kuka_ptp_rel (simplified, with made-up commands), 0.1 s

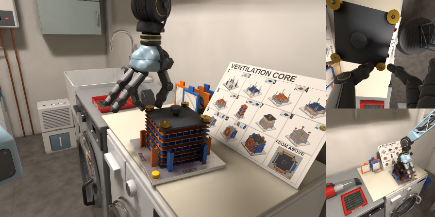R joints 29 17 22 126 -10 39 -162, 549 -80 177, 0 0 -100, -95 31 0, 34, tips 0 -30 176, 30 124 157, 0 28 178, -30 125 157. Torso joints 530. Base. Camera 91 -519 402, 71 60 -36, 65 -76 3

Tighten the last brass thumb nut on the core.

PTP_REL {A1 -0.04, A2 0.11, A3 -0.03, A4 0.06, A5 -0.08, A6 -0.14, A7 0.08}
